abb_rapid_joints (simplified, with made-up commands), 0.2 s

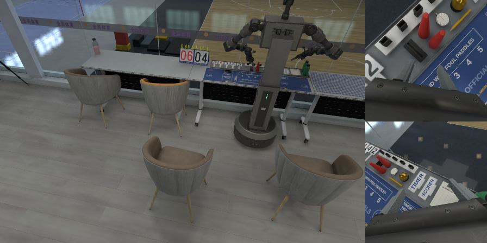R joints -6 57 -25 114 -30 -18 48, 419 -311 960, 53 47 -71, 67 -74 0, 110. L joints 16 42 -56 106 -44 -40 49, 365 184 856, 22 -36 -91, -85 -53 0, 58. Torso joints 944. Base. Camera -2401 427 2269, 72 17 -67, 22 -97 0
T_ROB_R: MoveAbsJ [-5.9,57.2,-24.6,113.9,-30.4,-18.3,47.7], v10, fine, tool0;
T_ROB_R: g_MoveTo 110.0;
T_ROB_L: MoveAbsJ [15.9,41.6,-55.8,106.4,-43.5,-40.0,49.0], v10, fine, tool0;
T_ROB_L: g_MoveTo 58.2;
Set_torso [944.3];
Set_base [0.0,0.0,0.0];

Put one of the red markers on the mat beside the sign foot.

T_ROB_R: MoveAbsJ [-5.9,57.1,-24.6,113.8,-30.4,-18.2,47.7], v10, fine, tool0;
T_ROB_L: MoveAbsJ [18.2,34.1,-57.3,106.3,-45.1,-48.8,57.2], v300, fine, tool0;
